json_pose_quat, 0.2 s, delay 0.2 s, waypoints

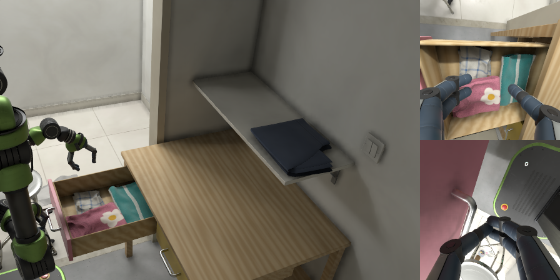R 165 48 666, 25 13 -96, -85 -45 -29, 0, tips 0 -4 144, 12 4 146, -12 4 146. L 399 211 822, 25 -10 -96, 96 -6 26, 57, tips 0 38 146, 12 -37 147, -12 -37 147. Base. Camera 53 -1356 2104, 43 69 -58, 88 -46 10
{"right": {"position": [0.165, 0.048, 0.666], "rotation": [0.123, -0.847, 0.512, -0.076], "gripper": 0.000, "thumb": [0.000, -0.004, 0.144], "index": [0.012, 0.004, 0.146], "middle": [-0.012, 0.004, 0.146]}, "left": {"position": [0.399, 0.211, 0.822], "rotation": [0.124, 0.727, 0.673, 0.057], "gripper": 0.057, "thumb": [0.000, 0.038, 0.146], "index": [0.012, -0.037, 0.147], "middle": [-0.012, -0.037, 0.147]}, "base": [0.000, 0.000, 0.000]}

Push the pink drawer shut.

{"right": {"position": [0.174, 0.049, 0.667], "rotation": [0.129, -0.844, 0.515, -0.078], "thumb": [0.000, -0.004, 0.145], "index": [0.012, 0.002, 0.145], "middle": [-0.012, 0.002, 0.145]}, "left": {"position": [0.398, 0.211, 0.822]}}
